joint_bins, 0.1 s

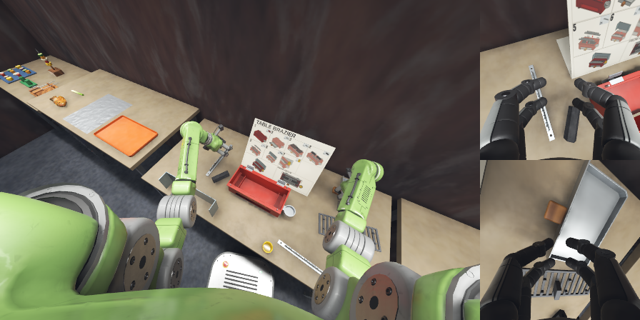R joints 26 3 46 45 24 -105 88, 514 -450 56, 4 -20 -98, 15 -97 20, 18, tips 18 -17 147, 18 17 147, -18 17 146, -18 -16 146. L joints 12 -4 59 49 57 -97 69, 633 193 160, 44 -38 -82, -65 -76 1, 43, tips 19 30 146, 18 -29 147, -18 -29 147, -18 29 147. Torso joints 802. Base. Camera 106 13 819, 57 11 -81, 18 -98 0

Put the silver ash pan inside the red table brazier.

124 131 127 124 124 128 146 36 128 128 128 128 128 128 128 128 128 128 128 128 128 128 128 128 128 128 128 86 128 128 128 128 128 128 128 128 128 128 128 128 128 128 128 128
